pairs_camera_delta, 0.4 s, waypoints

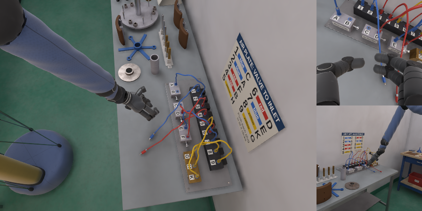R -28 17 1032, 61 27 75, 42 69 -59, 20, tips 0 -22 159, 15 21 160, -15 21 161. Base. Camera 1041, -1 -47 -88

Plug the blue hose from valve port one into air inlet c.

position x=-25 y=+105 z=-31 rotation rx=-6.8 ry=-25.1 rz=-1.6 grip=+1 thumb thumb_x=+0 thumb_y=+0 thumb_z=+0 index index_x=+0 index_y=+0 index_z=+0 middle middle_x=+0 middle_y=+1 middle_z=-1 | base forward=+0 left=+0 turn_left=+0.0
